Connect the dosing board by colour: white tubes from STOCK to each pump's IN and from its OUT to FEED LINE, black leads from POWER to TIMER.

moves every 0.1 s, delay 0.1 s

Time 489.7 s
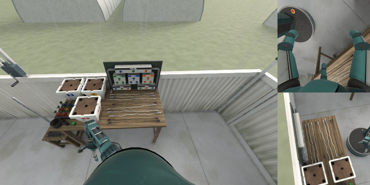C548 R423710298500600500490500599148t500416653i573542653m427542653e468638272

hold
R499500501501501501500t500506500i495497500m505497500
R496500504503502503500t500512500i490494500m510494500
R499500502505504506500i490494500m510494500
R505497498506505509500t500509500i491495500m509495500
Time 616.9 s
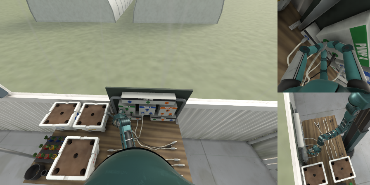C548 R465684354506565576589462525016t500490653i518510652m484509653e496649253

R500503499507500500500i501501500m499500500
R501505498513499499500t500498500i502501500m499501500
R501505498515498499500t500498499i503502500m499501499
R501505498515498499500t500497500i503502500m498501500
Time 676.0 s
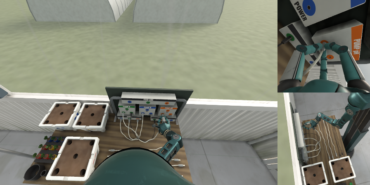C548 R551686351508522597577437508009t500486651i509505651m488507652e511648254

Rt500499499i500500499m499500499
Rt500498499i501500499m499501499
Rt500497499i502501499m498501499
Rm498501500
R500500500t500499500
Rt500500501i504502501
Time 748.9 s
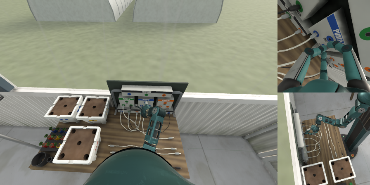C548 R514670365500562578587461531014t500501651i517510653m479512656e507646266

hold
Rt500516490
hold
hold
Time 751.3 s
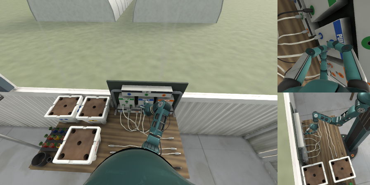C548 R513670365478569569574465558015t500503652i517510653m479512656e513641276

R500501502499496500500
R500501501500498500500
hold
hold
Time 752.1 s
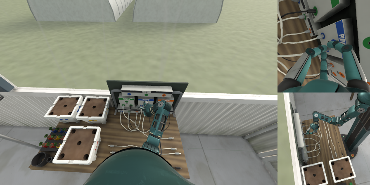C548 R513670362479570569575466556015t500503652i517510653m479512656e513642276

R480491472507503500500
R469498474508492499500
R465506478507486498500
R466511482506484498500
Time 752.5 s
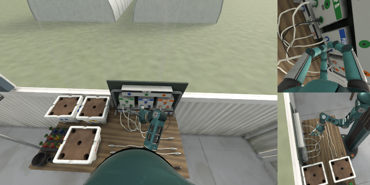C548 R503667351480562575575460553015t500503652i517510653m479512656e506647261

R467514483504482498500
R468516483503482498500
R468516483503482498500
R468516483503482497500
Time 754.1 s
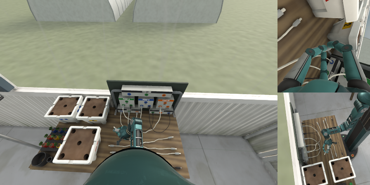C548 R455698322427563526485447583015t500503652i517510653m479512656e498649255

R492531496492486495500
R495532497492488494500
R497531498493490494500
R498529500494493495500
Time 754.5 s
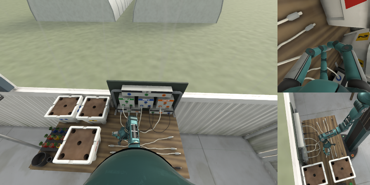C548 R452712319429570504464458583015t500503652i517510653m479512656e496646268

R499524500495496497500
R500519499497498498500
R501514499498499498500
R501510500
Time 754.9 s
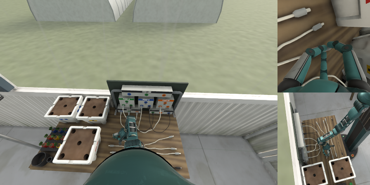C548 R452722319431573495457465583015t500503652i517510653m479512656e493641280

R500508500
R500507499
R500506500
R500505500
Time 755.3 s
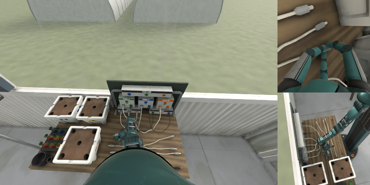C548 R452726319432573495457466583015t500503652i517510653m479512656e492639284

R500503500
hold
hold
R500502500t500512492m522487489
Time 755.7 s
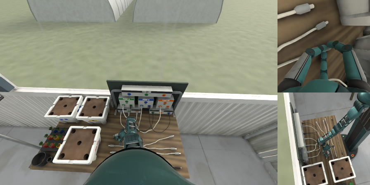C548 R452727319432573495457466583015t500502652i517510653m479512655e492638286

R500503500t500504497m508495497
Rt500499500m499500500
Ri501501500m498501501
Rt500499499i502501500m497502500
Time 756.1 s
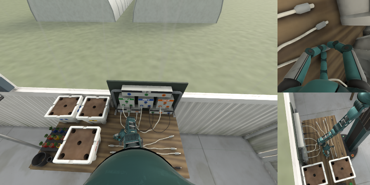C548 R452727320432573495457465583013t500500653i517510653m479512655e492637287

R501501500t500499499i503502500
R503492499t500493499i506503500m494504500
R505483497500501500500t500480500i508505500m492505499
R506486496500507502500i505503500m498501499
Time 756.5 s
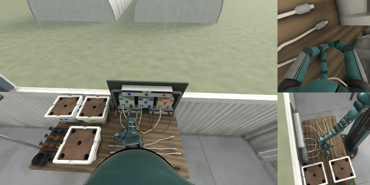C548 R453724319432573495457466583021t500496652i521512653m476514655e492639284

R505495496501513504500i502501500m502499499
R505500497501516505500i498499500m506497499
R505501498501516505500i497498500m506496499
R504501499501516504500i496498500m506497499
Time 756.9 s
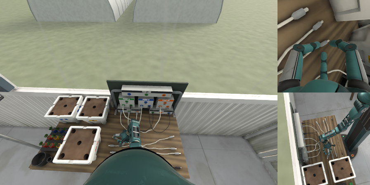C548 R455722318429569509475463590033t500480652i524514653m477513653e496644272

R504501498501516504500i496498500
R504501498501516505500i496497500
R504501497501516505500i496498500
R504501498501515505500
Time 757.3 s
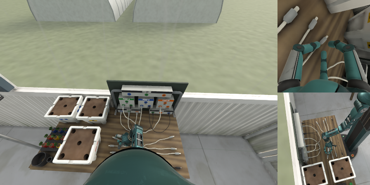C548 R457722318428564528500461592026t500479652i520511653m482511652e498648261

R503501498501514504500
R502500499501509502500
R501500499501504501500
R500500500
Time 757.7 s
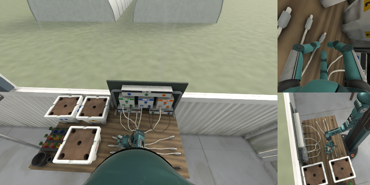C548 R458722318431561540518460590025t500479652i518510653m482510652e499649253

hold
hold
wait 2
R492502502500498500500t500501500i497498499m503499499
R485503504499496500500t500507497i490494495m510495495
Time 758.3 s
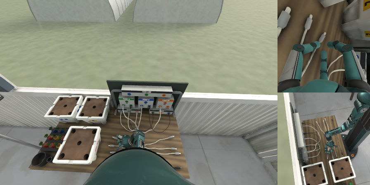C548 R458722318431560541518460590025t500479652i518510653m482510652e499649252

R483503505499495500500t500502499i496498498m504498498
R484504505500495500500t500499501i503501501m498501501
R489508504
R495511501
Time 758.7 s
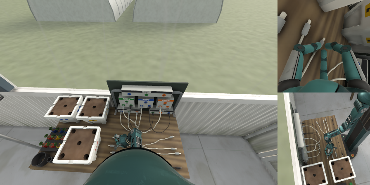C548 R451724319429560536512460591015t500482651i513507650m487508650e498648258

R499510500
R500507500
hold
Rt500498501
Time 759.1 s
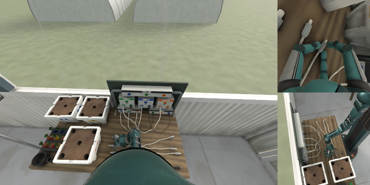C548 R449728320428560536512460591022t500482652i517510652m483510652e497647262

hold
Rt500497501
Rt500508501m510495501
Rt500523494m519489492
R500503500t500521494
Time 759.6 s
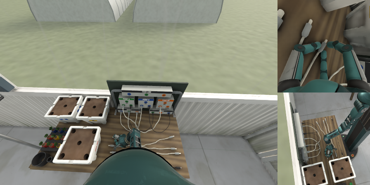C548 R449728320428560536512460591020t500483652i517510652m484509652e497647263

Rt500517493m514491491
Rt500515493m514490491
Rm514490491
Rm514490491
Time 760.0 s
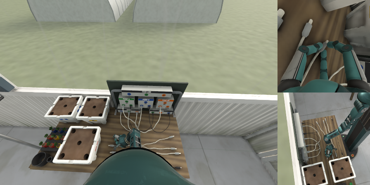C548 R449728320428560536512460591016t500488654i517510652m486508653e497647263

hold
hold
hold
R501495500
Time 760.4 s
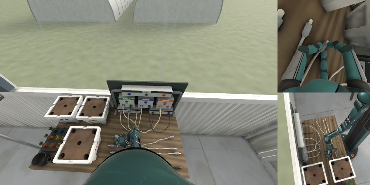C548 R449728320428560536512460591016t500488654i517510652m486508653e497647263

R501486500
R500472501
R502461501500501500500
R505454502500503501500
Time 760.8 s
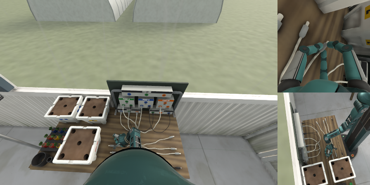C548 R450723320429561536512460591016t500489653i517510652m485509653e498648257

R509451504500506501500
R517453509500510500500
R524457514500514500500
R529464517500517500500
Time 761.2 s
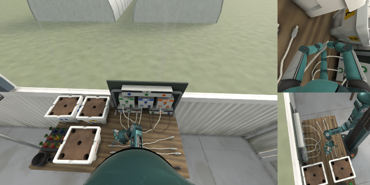C548 R454701323433561542520460590016t500489653i517510652m485509653e498649249

R532471519500519500500
R534474520500519500500
R535476521501518500500
R537477523501518500500
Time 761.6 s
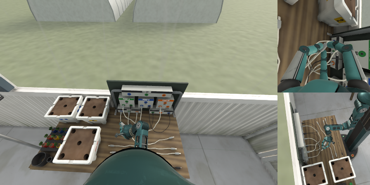C548 R468687331447561558543460581016t500489653i517510652m485509653e499649246

R539478524500519500500
R540479525500519500500
R540479524500518500500
R539480524499518500500
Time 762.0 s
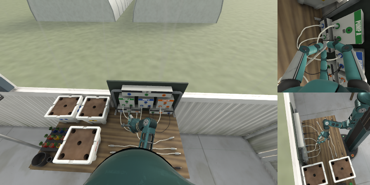C548 R486677342465561571564460566016t500489653i517510652m485509653e501649250

R538482524499519500500
R536485525500519500500
R535488526500518500500
R530495528500515500500
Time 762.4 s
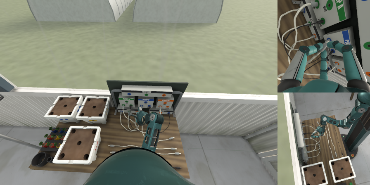C548 R503669353486562577580461546016t500489653i517510652m485509653e504648258

R522502528500512500500
R513506522500507499500
R505506514500503499500
R501503507500501500500
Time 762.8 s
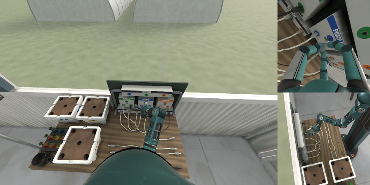C548 R514669364500562578587461531016t500489653i517510652m485509653e507646265

hold
hold
hold
R500501500
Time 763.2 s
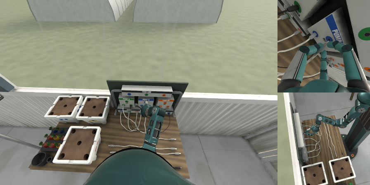C548 R514670366500562578587461530016t500489653i517510652m485509653e507646267

hold
hold
hold
hold
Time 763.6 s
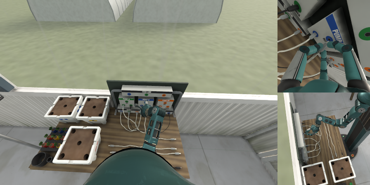C548 R514670366500562578587461530016t500489653i517510652m485509653e507646267

hold
R499500502498498500500
R499499505497496500500
R499499506498497500500
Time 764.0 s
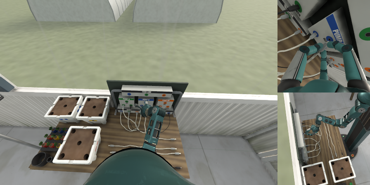C548 R514670366500563578587462532016t500489653i517510652m485509653e508645268

R500500505
R500500504
R500499503
R500500503
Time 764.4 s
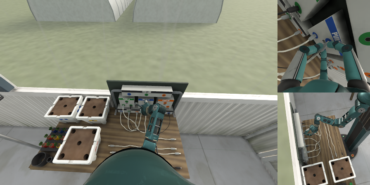C548 R514670368497564576586462535016t500489653i517510652m485509653e509644271

R500500503
hold
hold
hold
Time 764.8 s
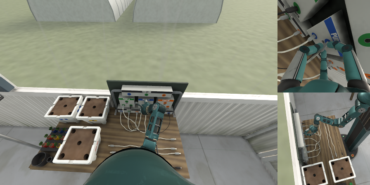C548 R514670369498564576586462535016t500489653i517510652m484509653e509644272

R500500503
R500500505
R500499506
R500499508
R500499509
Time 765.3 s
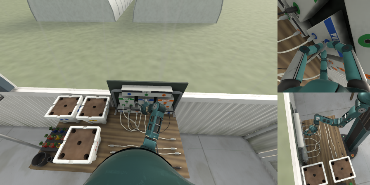C548 R514670371498565576586462535016t500489653i517510652m484509653e509644273

R501499510
hold
hold
hold
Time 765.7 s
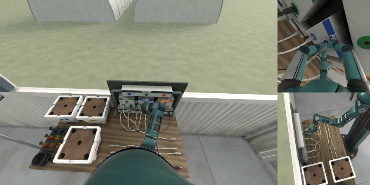C548 R514670372497565576586463535016t500489653i517510652m484509653e510643275

R500500503t500510495m513492493
R500501499502500500500t500504498m505497498
R500503498507501500500t500499500m499500500
R500505498513502500500t500499500i501501500
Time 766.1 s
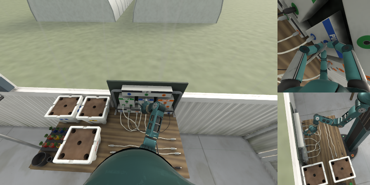C548 R514670371498564577586462534016t500489653i517510652m484509653e509643273

R500504497515502500500t500498500i502501500m499501500
R501505497515502500500t500498500i503502500m499501500
R501506497516502499500t500496500i504502500m497502500
R500506498516502499500t500496499i502501500m497502499
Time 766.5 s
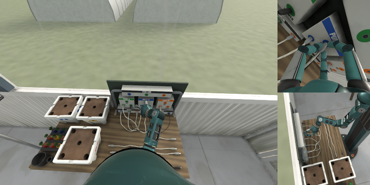C548 R514671371500547588587456523021t500486653i519511652m482510653e506647263

R500505498515502500500i499500500m499501499
R501504498514502500500t500496499i498499500m502499499
R501502498509502500500i497498500
R500501499
